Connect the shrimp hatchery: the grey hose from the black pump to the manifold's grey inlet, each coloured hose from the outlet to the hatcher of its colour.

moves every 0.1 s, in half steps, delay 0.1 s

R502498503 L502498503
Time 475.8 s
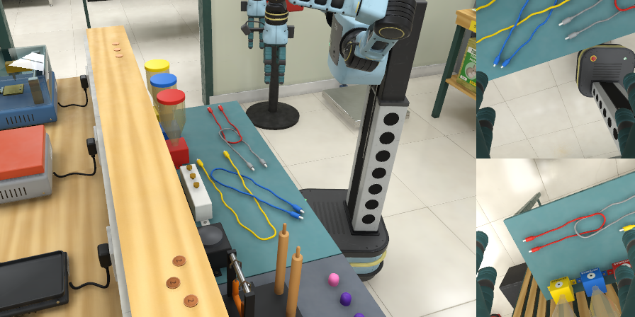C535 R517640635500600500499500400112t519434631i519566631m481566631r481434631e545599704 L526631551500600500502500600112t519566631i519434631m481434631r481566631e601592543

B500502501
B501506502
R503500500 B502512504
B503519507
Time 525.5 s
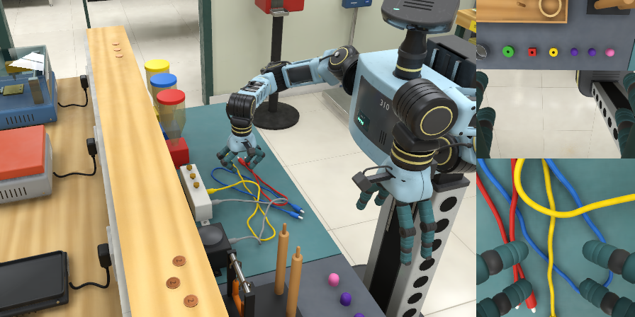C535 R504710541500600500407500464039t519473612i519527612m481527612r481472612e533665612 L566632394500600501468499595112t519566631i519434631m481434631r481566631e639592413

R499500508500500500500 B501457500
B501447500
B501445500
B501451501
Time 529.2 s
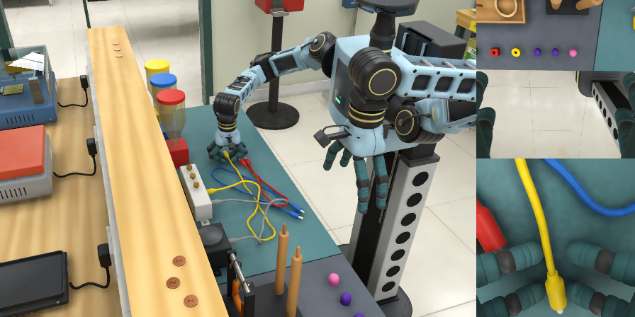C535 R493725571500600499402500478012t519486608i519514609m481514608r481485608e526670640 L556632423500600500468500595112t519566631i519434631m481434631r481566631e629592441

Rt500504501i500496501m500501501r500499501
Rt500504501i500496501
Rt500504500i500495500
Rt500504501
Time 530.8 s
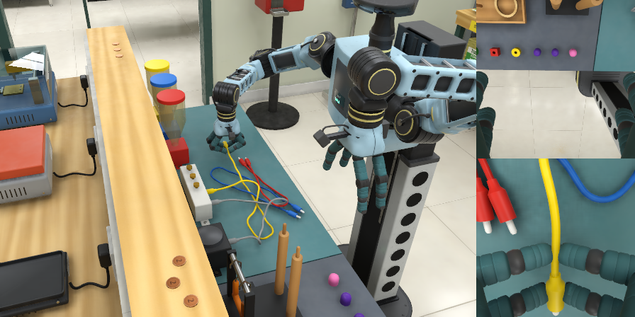C535 R492714575499600500405499468001t519492607i519508607m481512607r481488607e526665644 L556632423500600500468500595112t519566631i519434631m481434631r481566631e629592441

R447472642507402503500
R437488659506392505500
R433496667506386505500
R431498671506384508500
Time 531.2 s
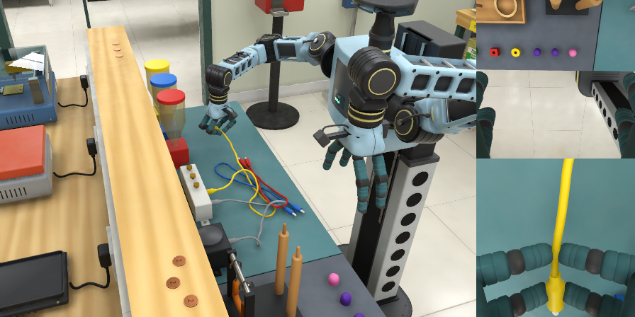C535 R482711598497600502435499424000t519492607i519508607m481512607r481488607e533653655 L556631424500600500468500595112t519566631i519434631m481434631r481566631e629592441

R428498673506382508500
R426498674505382511500
R421502671503384510500
R421516651503396510500
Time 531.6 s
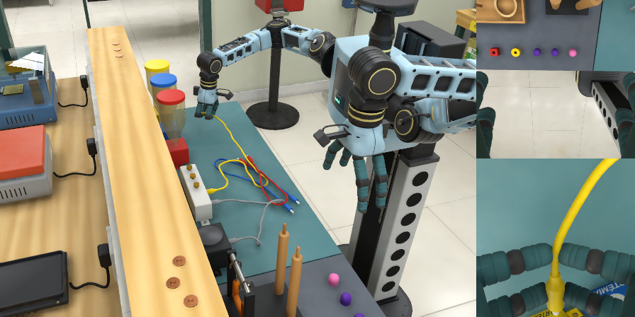C535 R471711624492600500491499400000t519492607i519508607m481512607r481488607e541643662 L556631424500600500468500595112t519566631i519434631m481434631r481566631e629592441

R422532621501412509500
R435544577502440506500
R451548538
R472538513502484503500
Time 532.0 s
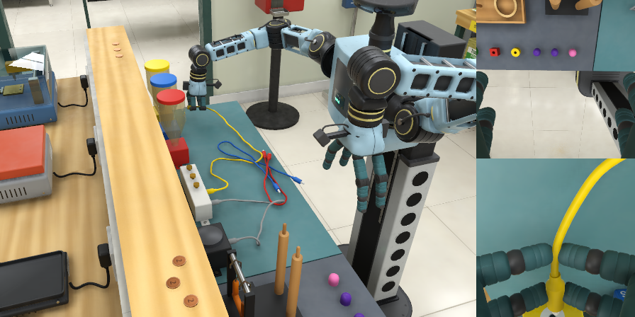C535 R459716639489599496529499404000t519492607i519508607m481512607r481488607e538647660 L556631424500600500468500595112t519566631i519434631m481434631r481566631e629592441

hold
hold
hold
R502500496
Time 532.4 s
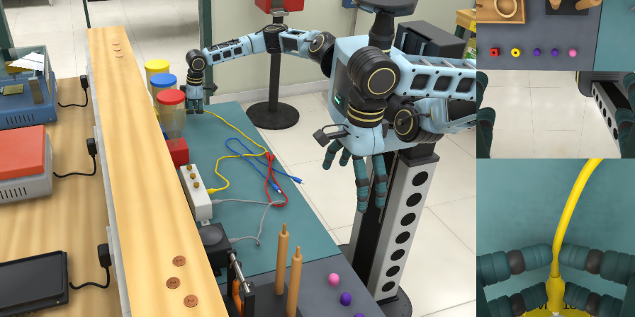C535 R457719640488599496532500405000t519492607i519508607m481512607r481488607e537649659 L556631424500600500468500595112t519566631i519434631m481434631r481566631e629592441

hold
hold
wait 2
R503498498
hold
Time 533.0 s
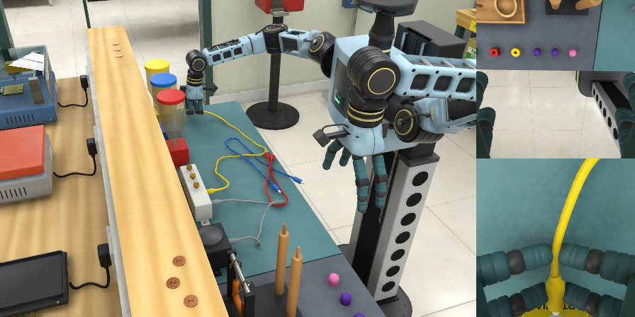C535 R457719639488599496532500405000t519492607i519508607m481512607r481488607e537649659 L556631424500600500468500595112t519566631i519434631m481434631r481566631e629592441

hold
hold
hold
R485500496500502500500
R467502492
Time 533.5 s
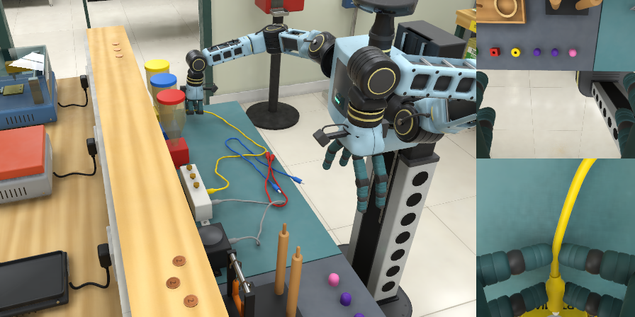C535 R458719639488599496532500405000t519492607i519508607m481512607r481488607e537649658 L556631424500600500468500595112t519566631i519434631m481434631r481566631e629592441

R459502488
R461502486500502500500
R467500489500502503500
R474498492499500506500
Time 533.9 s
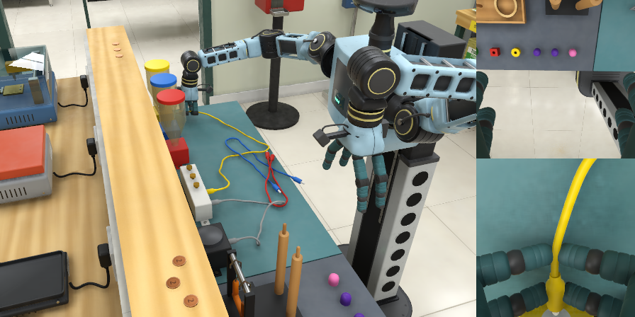C535 R451720637489599496531500405000t519492607i519508607m481512607r481488607e532654654 L556631424500600500468500595112t519566631i519434631m481434631r481566631e629592441

R479498491495500514500
R483500493494500522500
R484502495492500526500
R485500496493500525500
